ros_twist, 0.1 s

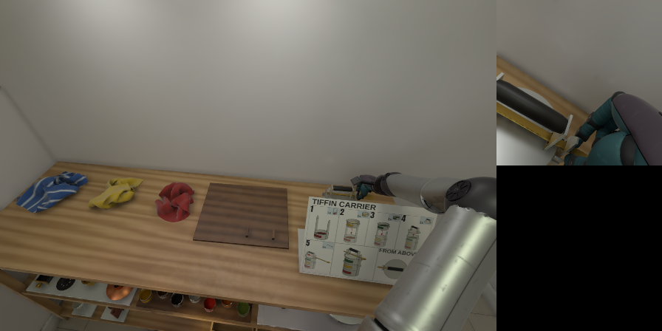R 690 -212 166, 7 4 -100, 100 -5 7, 1, tips 15 34 125, 16 57 126, 6 44 69, -10 41 61, -20 39 55. Base. Camera 27 162 876, 74 9 -67, 12 -99 0

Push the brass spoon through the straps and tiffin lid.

twist: {linear: {x: 0.000, y: 0.000, z: 0.000}, angular: {x: 0.00, y: 0.00, z: 0.00}}
gripper: {position: 0.011}
thumb: {thumb_x: 0.000, thumb_y: -0.012, thumb_z: 0.001}
index: {index_x: -0.004, index_y: 0.016, index_z: 0.000}
middle: {middle_x: 0.001, middle_y: 0.001, middle_z: 0.012}
ring: {ring_x: 0.001, ring_y: -0.002, ring_z: 0.016}
little: {little_x: -0.010, little_y: 0.000, little_z: 0.022}
cmd_vel: {linear: {x: 0.000, y: 0.000}, angular: {z: 0.00}}
